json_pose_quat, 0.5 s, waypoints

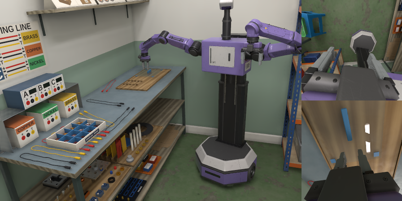R 40 -826 81, 0 0 -100, -28 96 0, 34. L 317 280 301, 0 0 -100, 0 -100 0, 94. Base. Camera 1876 793 714, -70 -61 -37, -63 77 -8
{"right": {"position": [0.040, -0.826, 0.081], "rotation": [0.000, -0.143, 0.990, 0.001], "gripper": 0.034}, "left": {"position": [0.317, 0.280, 0.301], "rotation": [0.000, 1.000, 0.001, 0.000], "gripper": 0.094}, "base": [0.000, 0.000, 0.000]}

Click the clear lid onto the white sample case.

{"right": {"position": [-0.014, -0.841, 0.061], "rotation": [-0.001, -0.144, 0.990, 0.000]}}
